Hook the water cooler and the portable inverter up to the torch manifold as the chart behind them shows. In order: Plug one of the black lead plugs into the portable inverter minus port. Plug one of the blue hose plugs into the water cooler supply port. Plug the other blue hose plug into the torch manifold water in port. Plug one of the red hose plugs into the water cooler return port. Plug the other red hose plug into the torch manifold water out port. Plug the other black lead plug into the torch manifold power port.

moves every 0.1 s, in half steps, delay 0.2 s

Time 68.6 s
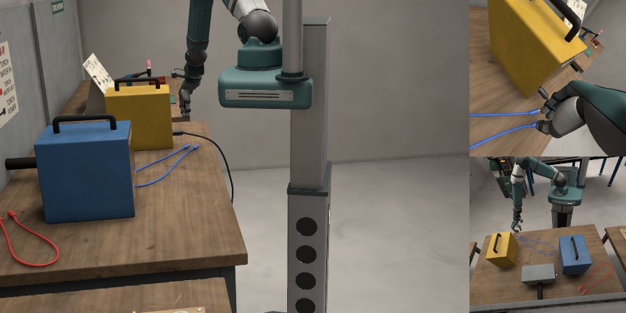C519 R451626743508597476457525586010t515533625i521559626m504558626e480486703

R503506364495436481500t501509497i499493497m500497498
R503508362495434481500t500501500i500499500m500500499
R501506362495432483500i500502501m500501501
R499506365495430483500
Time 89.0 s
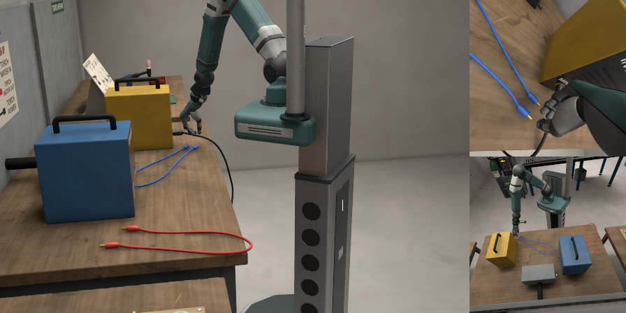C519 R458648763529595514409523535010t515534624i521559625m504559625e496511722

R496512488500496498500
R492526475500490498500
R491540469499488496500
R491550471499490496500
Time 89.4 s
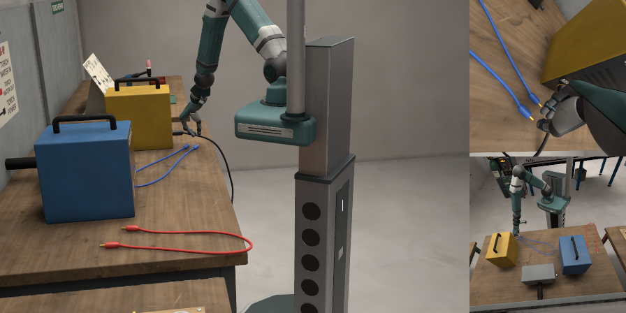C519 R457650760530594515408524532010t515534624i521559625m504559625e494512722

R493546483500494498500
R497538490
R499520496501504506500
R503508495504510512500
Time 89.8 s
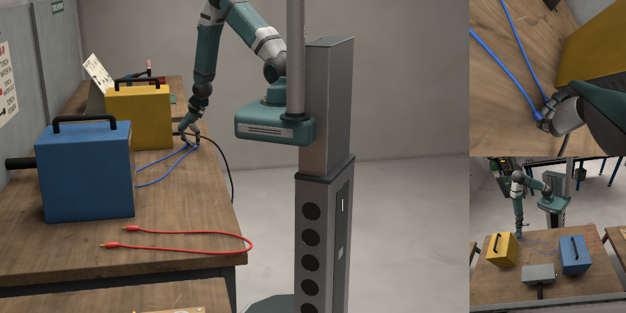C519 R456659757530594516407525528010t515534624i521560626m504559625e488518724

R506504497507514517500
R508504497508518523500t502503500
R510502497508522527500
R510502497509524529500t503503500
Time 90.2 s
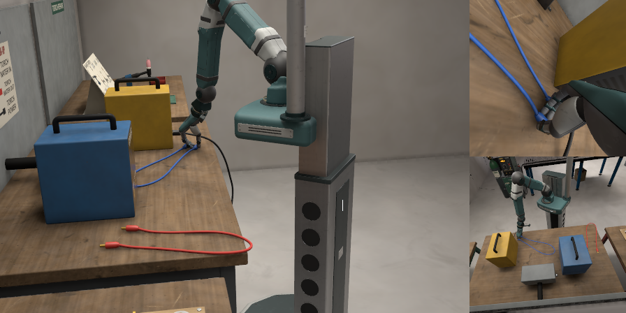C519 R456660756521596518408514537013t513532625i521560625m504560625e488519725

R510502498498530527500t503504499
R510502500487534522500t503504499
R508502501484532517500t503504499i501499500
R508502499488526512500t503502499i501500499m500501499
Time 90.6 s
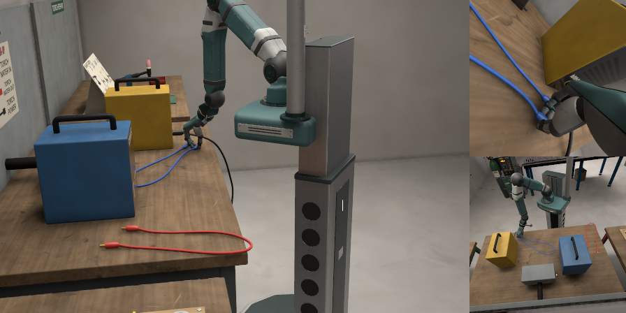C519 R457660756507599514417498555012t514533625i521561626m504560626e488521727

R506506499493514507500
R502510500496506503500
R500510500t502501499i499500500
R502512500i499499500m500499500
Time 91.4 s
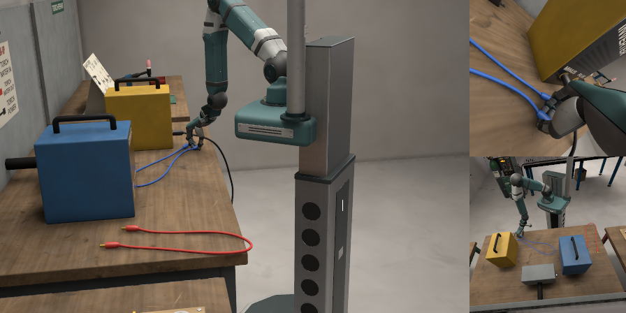C519 R458661755502600508424497565014t516534623i521562625m504563625e488522728

Rt502521493i499486495m500492497
Rt502525490i499483494m501491497
Rt503526489i499483493
hold
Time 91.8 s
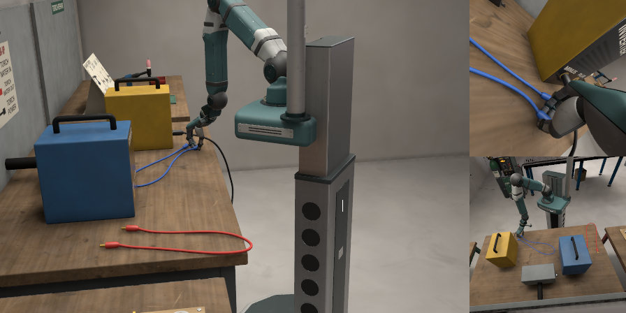C519 R458661755502600507424497565011t516535623i521561625m504562625e488522728

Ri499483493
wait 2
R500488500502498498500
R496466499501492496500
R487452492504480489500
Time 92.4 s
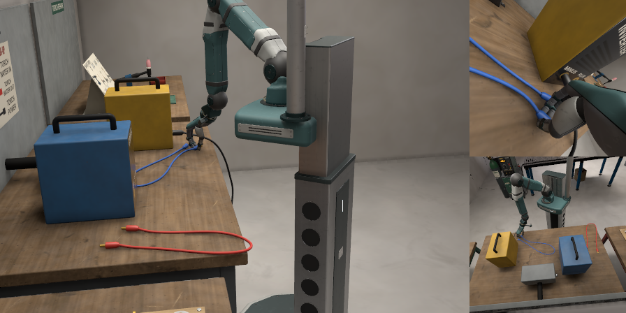C519 R458660755503600508423497564011t516535623i521561625m505562625e489521728

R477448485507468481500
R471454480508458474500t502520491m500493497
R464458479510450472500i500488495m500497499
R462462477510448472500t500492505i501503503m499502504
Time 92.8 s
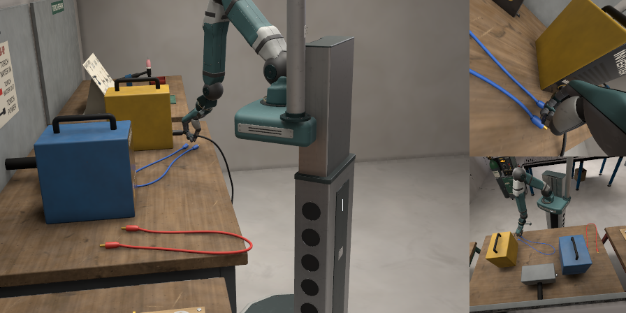C519 R455650753513598514412505547000t515547620i521555623m505554622e492512720

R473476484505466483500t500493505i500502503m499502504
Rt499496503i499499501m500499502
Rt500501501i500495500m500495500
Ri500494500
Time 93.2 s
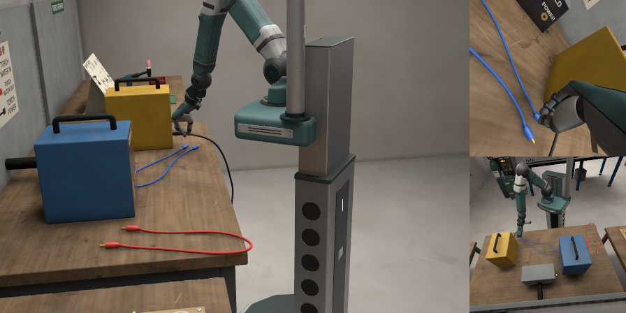C519 R450645750521595522404515525000t515541624i521556626m504555625e493508714

R503500504500502502500t500492500i500505500m500506500
R510502513501508504500t500492500i500507500
R520506523501516508500i500506499
R529510534500524512500
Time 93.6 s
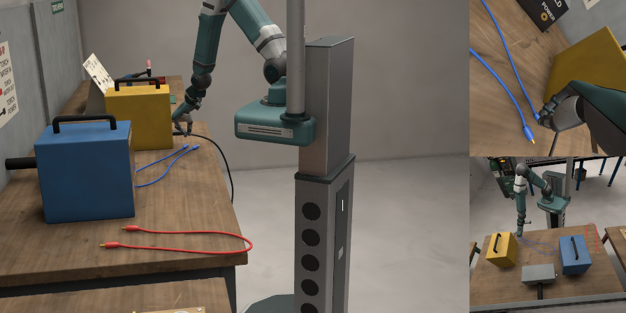C519 R451645751520595522405514527005t515537624i521557626m504557625e494508715

R534516537500526514500
R527522532502522512500
R520524523501514508500
hold
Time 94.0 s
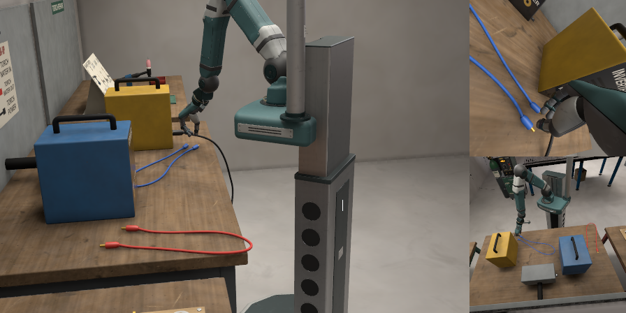C519 R456649758515597519410505544010t515534624i521559625m504559625e494511720

hold
R502500502
hold
hold
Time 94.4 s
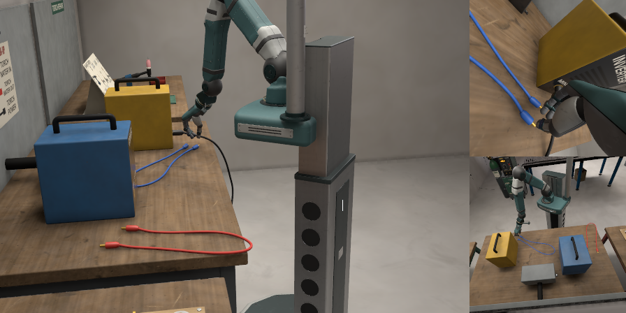C519 R457650759514597519411504545010t515534624i521559625m504559625e494512722

R495508493500498500500
R492520485500496498500
R491534483500494498500
R492540487500496498500
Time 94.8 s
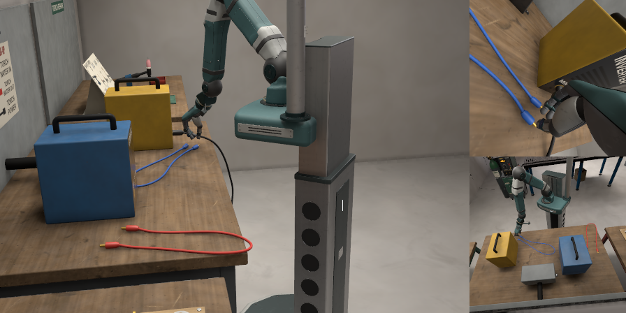C519 R456653758515597519410505543010t515534624i521559625m504559625e492514723

R497536492
R499528496
R502516498503502504500
R502506498503504508500
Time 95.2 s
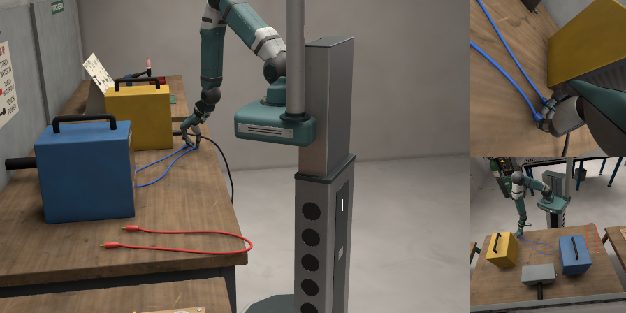C519 R456660756515597519409505542012t515533625i521560625m504559625e488519726

R504502497500512512500
R506502499494520513500t501502500
R506502501488526516500
R506502501484530515500t501503500i500499501
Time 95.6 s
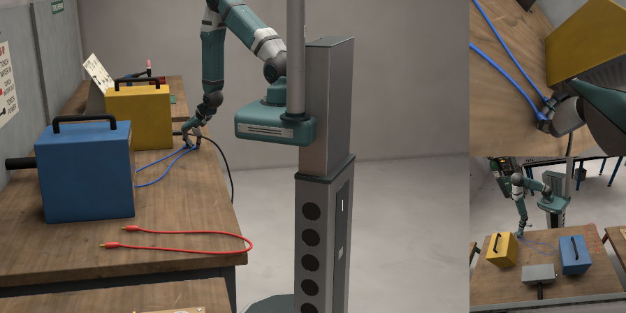C519 R456660756509598518413499549013t514532625i521560625m504560625e488521727

R506502499486526512500t501503499
R506502499489520510500t501502499i499500500m500501500
R504506499495512507500
R502510500
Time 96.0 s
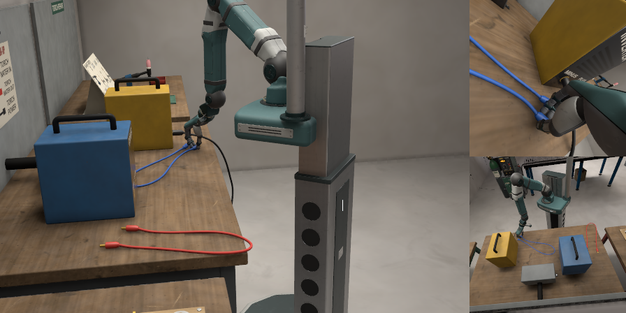C519 R457660756502600507424496565013t514533625i521561626m504561626e488521728

R502510500t502501499
R502510500
R500510500m500499499
Ri501499499m500498499
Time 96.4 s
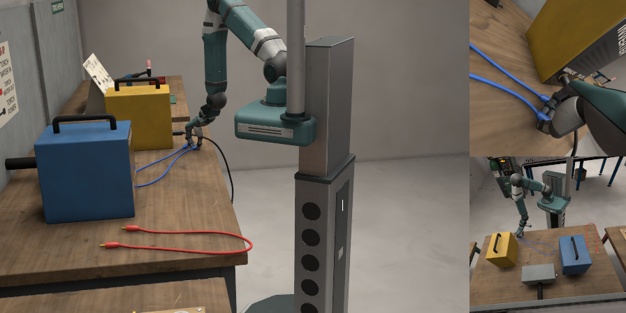C519 R457661756501600507425496565015t515532624i520561626m504563626e488522728

hold
Rt501502500i500496499
Rt502508498i499492498m500496499
Rt503518495i499487496m500493498
Rt504527489i499482493m500490496
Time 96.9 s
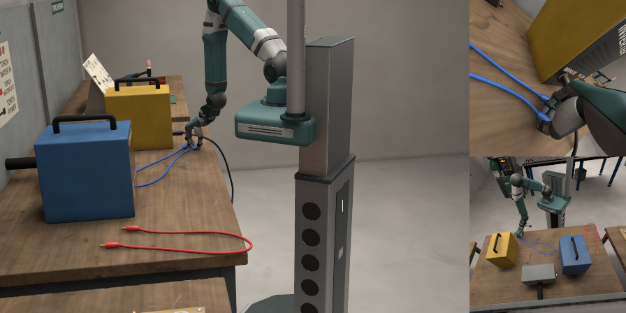C519 R457661756501600507424496565014t514532624i521560625m504562625e488522728

Rt504528489
R500508500500500500500i499482493m501491496
hold
hold
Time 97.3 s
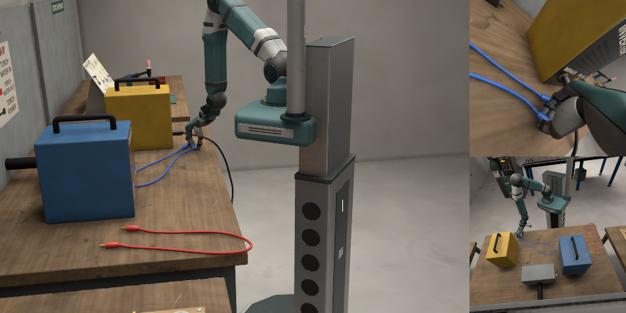C519 R457661755501600507424496565011t514533624i520559625m504561625e488522728

hold
R500492500
R498476498502498498500
R491460495503488493500
R486454490506478487500
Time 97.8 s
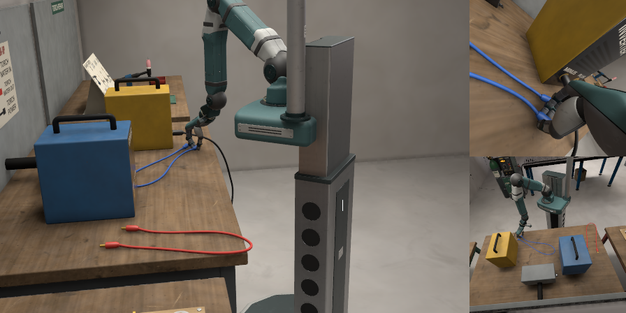C519 R457660755501600507424497565011t514534624i520559625m504561625e489520727

R477456485507468481500
R471460482509460476500
R466460479510454474500
R464462477510450472500
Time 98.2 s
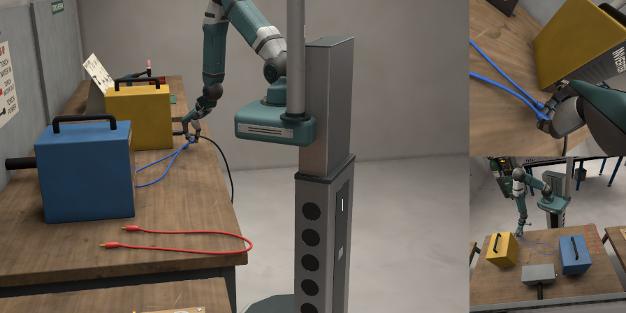C519 R454651753510599512414503551011t514534624i520559625m504561625e492512719

R460464476508448472500
R456466474508448474500
R451468473509448476500
R445468472509448476500
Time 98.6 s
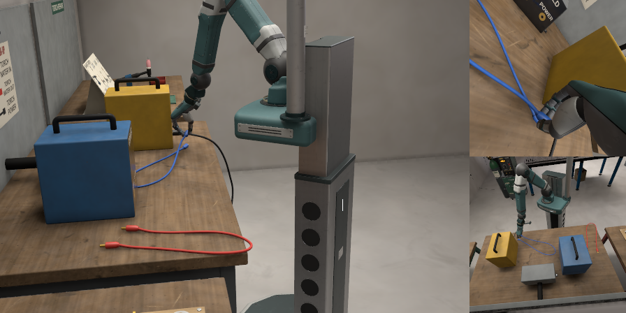C519 R446642749523594527403520513011t515534624i520559625m504561625e493507712

R437470471507446477500
R429470470507446477500
R418472468505446479500
R408472466505446479500
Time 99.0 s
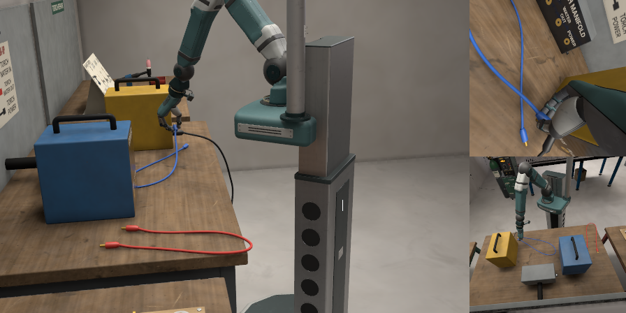C519 R436636745525588540408535482011t515534624i520559625m504561625e490507706

R399478459503446479500
R392482454503446479500
R389488446503448479500
R389496438501448482500
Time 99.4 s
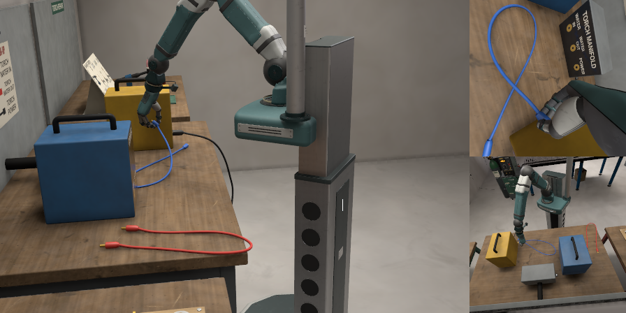C519 R413630737520583553431550447011t515534624i520559625m504561625e481513703

R400508426502450484500
R416516414502452484500
R440526398500456486500
R465534388500460490500
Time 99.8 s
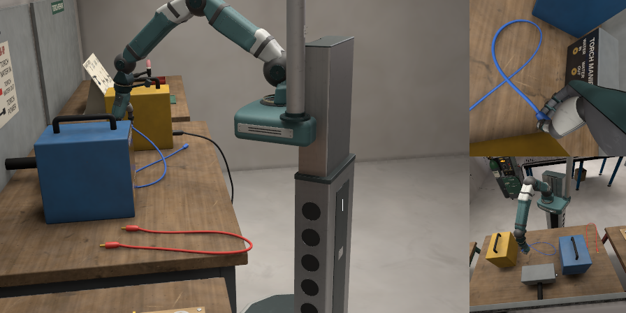C519 R394631726512580558458557430011t515534624i520559625m504561625e467525697

R490538382501464494500
R510540381501468496500
R525538385500472498500
R532538392500474498500
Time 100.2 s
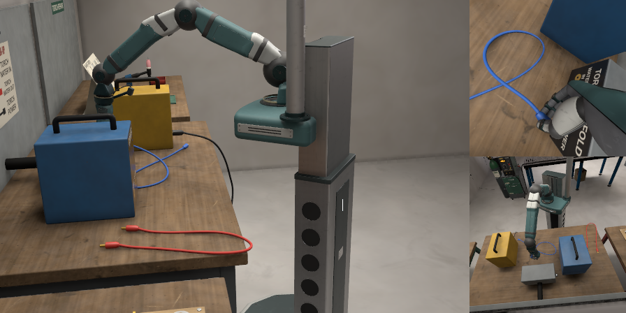C519 R387638703501580560483560421011t515534624i520559625m504561625e462531686

R534532408500478500500
R533526422500482500500
R525518441500488500500
R520514457500492500500
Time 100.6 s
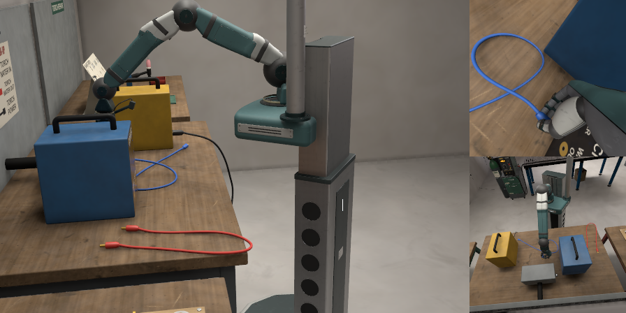C519 R393645682491580560498560420011t515534624i520559625m504561625e463529676

R510508476500496500500
R505504491
hold
hold
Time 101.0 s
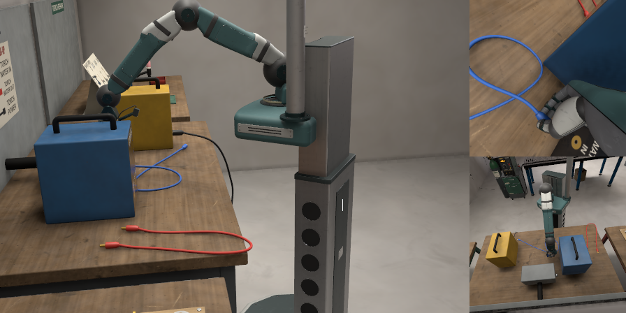C519 R396648674487580559502560420011t515534624i520559625m504561625e463529673

R479502505500502500500
R455506507500504500500
R435510498500500502500
R431512484499494504500
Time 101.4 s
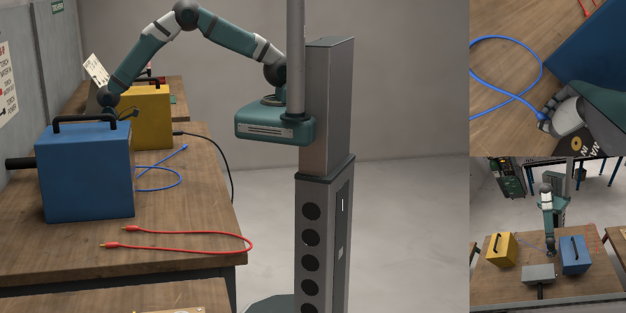C519 R393648675488580559501560420011t515534624i520559625m504561625e461532673

R442508479499492506500
R459504482501492504500
R478500489
R493498497500498502500
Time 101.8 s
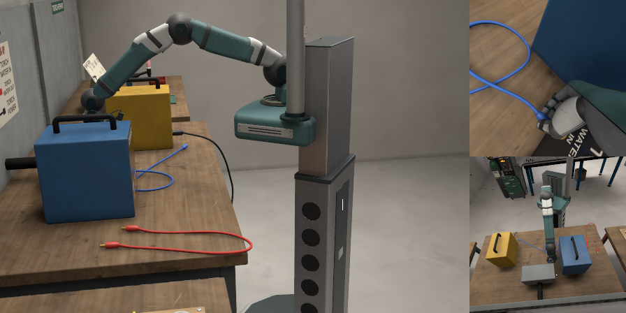C519 R381650672484579559503560420011t515534624i520559625m504561625e457542672

R500498500
hold
hold
R496500501500502502500
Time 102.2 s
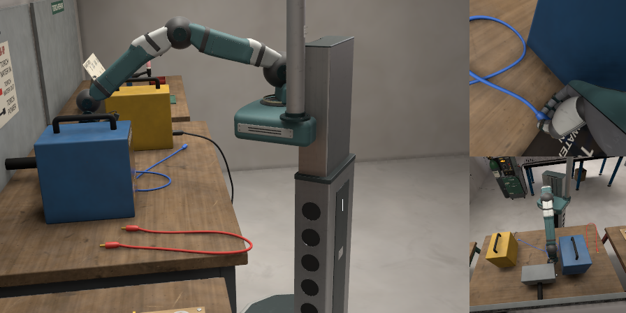C519 R379650671483579559503560420011t515534624i520559625m504561625e457542671

R494500501
R494500501500502502500
R494500499
R492500499
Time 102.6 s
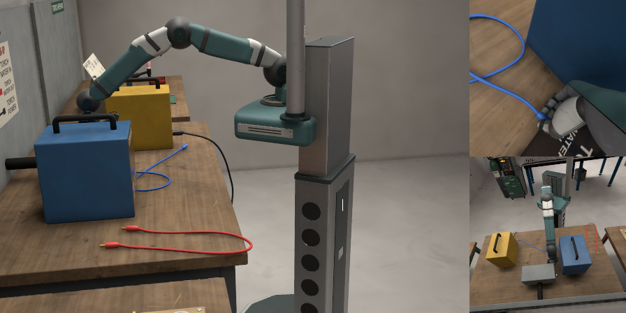C519 R378650671482579559502560420011t515534624i520559625m504561625e457543672

R492500499500500500500
hold
hold
Rt503528488i500481492m500492497
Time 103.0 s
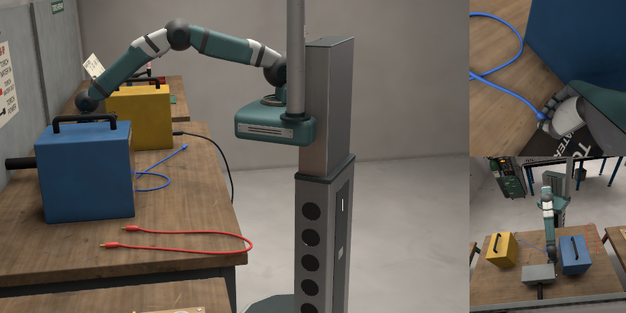C519 R377650671483579559502560420011t515534624i520559625m504560625e456544672

hold
hold
R498500498
R496500499
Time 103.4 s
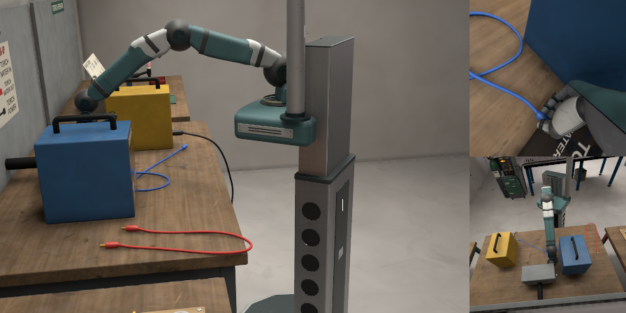C519 R376650671482579559502560420011t516534624i521559626m504560625e456544672

R494500499
hold
hold
hold
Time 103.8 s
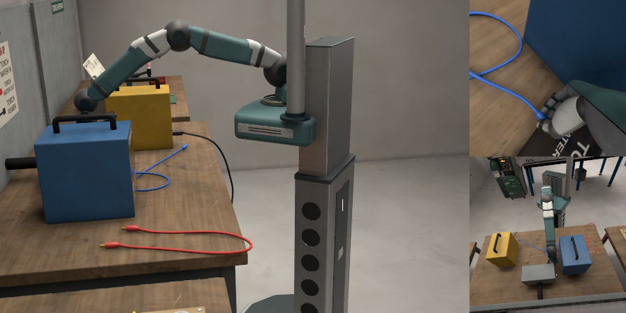C519 R376650671482579559502560420011t516534624i522559626m504560625e456545671

R496500499t503534483i498477489m500490495
R494500499t503536481i498476488m500489495
R494500499500498500500t503537481i498474488m500488495
hold
R494498499
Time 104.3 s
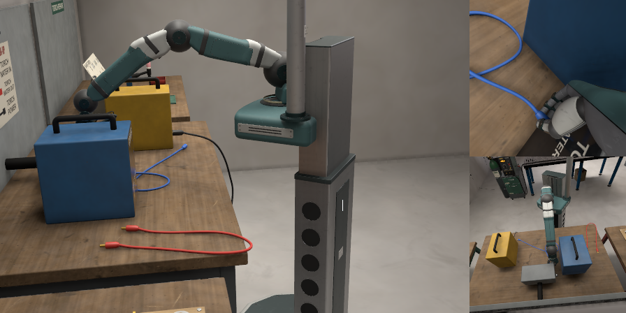C519 R376650671482579559502560420010t516534623i521559626m503560625e456545671

R494498499500500500500t501529487i499479491m501491496
Rt500510497i500493498m501497499
R496500501500502502500t500499500i500501500m500501500
Rt500497500i499503500m499503500
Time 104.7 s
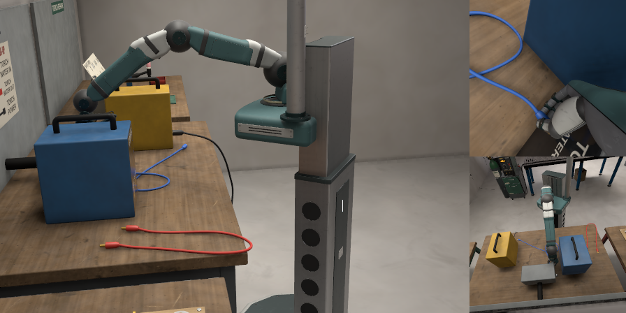C519 R376650671482579559503560420011t517534624i522560626m504560625e456545671

Rt499497500i499504500m499504500
R502500502
R508500501499502504500i500502500m500501500
R514498502497506509500t499499500i500501499m501500499
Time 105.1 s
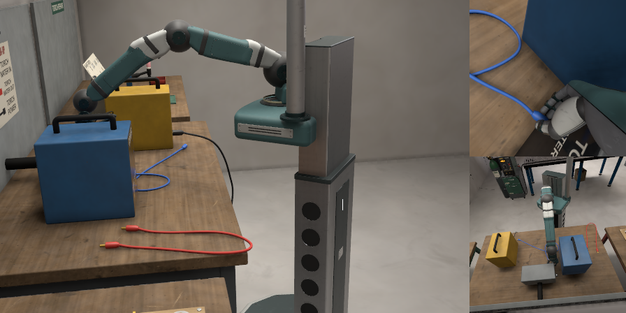C519 R375650671482579559502560420018t517531624i521563626m503564625e456545671

R519498503498508512500t499504500i500492499m501494499
R521498503498506512500i500494499m501495500
R519498503498506510500i500495500
Rt499503500i500495500m500496500
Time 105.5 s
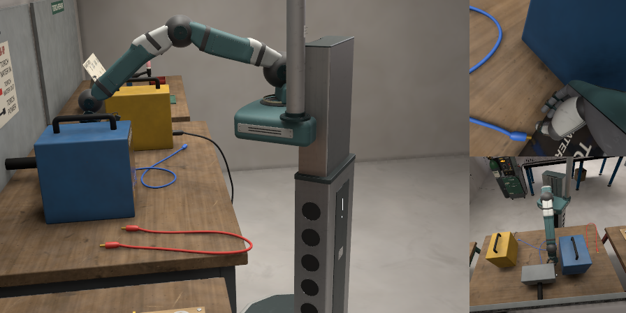C519 R379650671479579558493558419012t516533624i521559625m504560625e458538672

Rt500503500m500495500
R498500500500500500500i500495500m500495500
R498500498t500503500i500495500m500495500
R496498499t500503500m500495500
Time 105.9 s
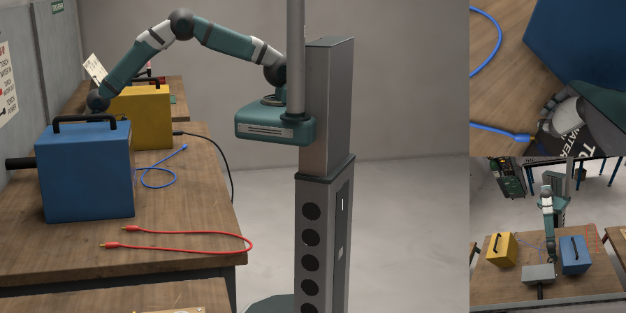C519 R380650672478578558491558419004t515536624i521555625m504556625e459536672

R496498499t500503500
R494498499t500503501
R494498499t500504500
R494498499t500502500
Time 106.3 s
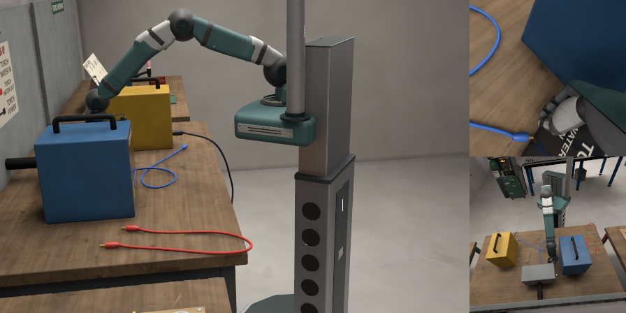C519 R379650671478578558491558419000t515539624i521551626m504551625e459537672

R494498499t501510496i500492497m500497498
R492500499t501514495i499489496m500496498
R490500500t500505498i500495498m500499499
Rt500502500i499497499m500500501
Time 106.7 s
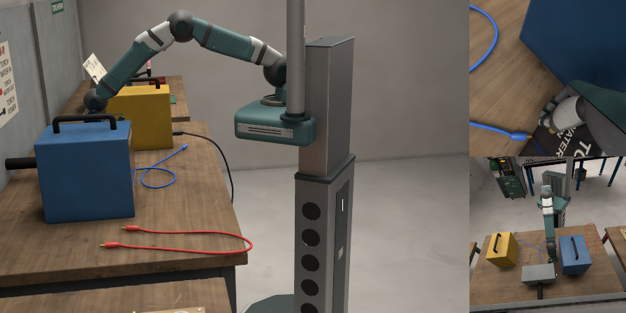C519 R377649671478578558491558419000t515542624i521551626m504549624e459538672

R498500500t501501499i500498499
hold
hold
Rt500503499m500500499
hold
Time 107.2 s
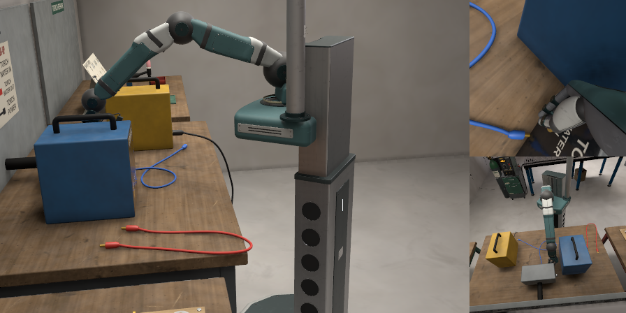C519 R376649671478578558491558419000t515541624i522551625m504549625e458539672

R502500500
R519500503t500501500i500499500m500502501
R538498508500504500500t500499500i500502500m500504501
R556498520496518501500t500498501i500504500m500506501
R563498531492536501500i500504500
R552498538488552502500
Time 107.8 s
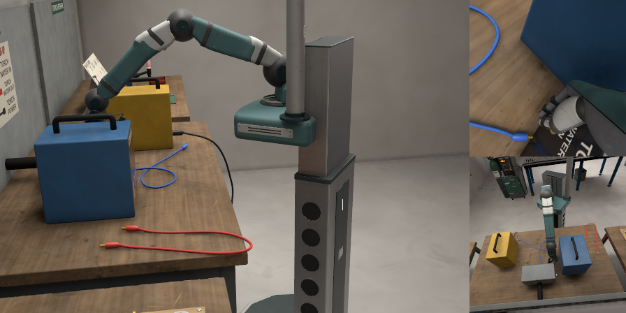C519 R383649673480579558487557419000t515540624i522553626m504553625e461533673

R539496543486562500500
R530496540484566500500
R529496534484568504500
R536494525483568507500
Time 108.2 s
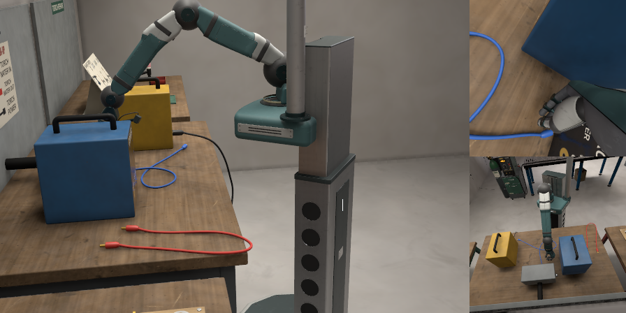C519 R393649681503584554453549426002t515539625i522555626m504555626e464527678

R549494515481566509500
R563494500480564513500
R579494486476562518500
R591494472475560520500
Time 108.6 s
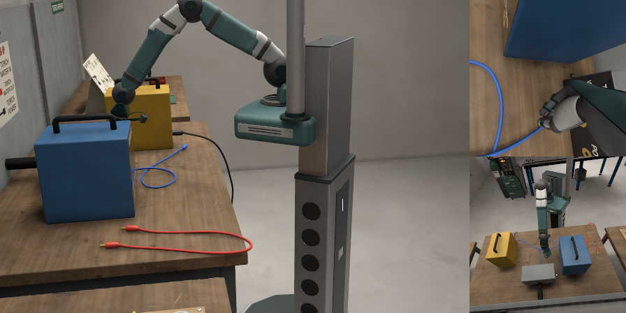C519 R402648683518590539424538448002t515539625i522555626m504555626e469520681

R600496464471556523500
R597508461471550521500
R587524462472542518500
R559542475481526511500
